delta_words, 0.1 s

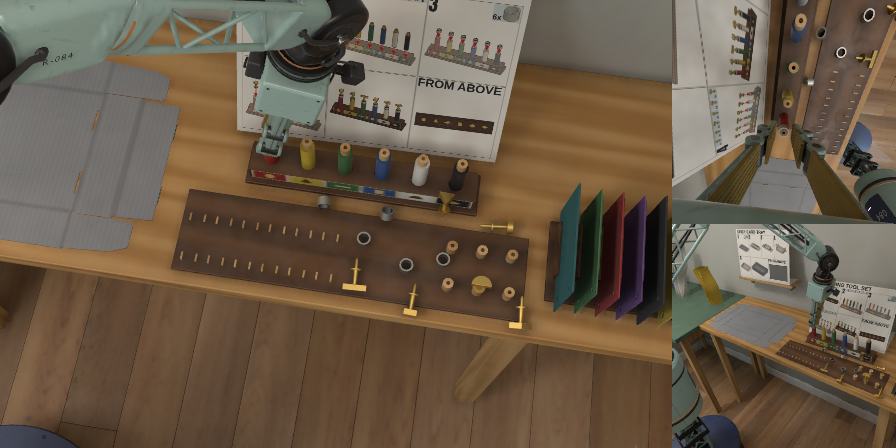R -98 1151 573, -23 97 2, -16 -2 -99, 30. Base. Camera 1278, 0 94 35, 100 0 0

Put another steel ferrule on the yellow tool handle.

R right 1 up 6 tipaway 0
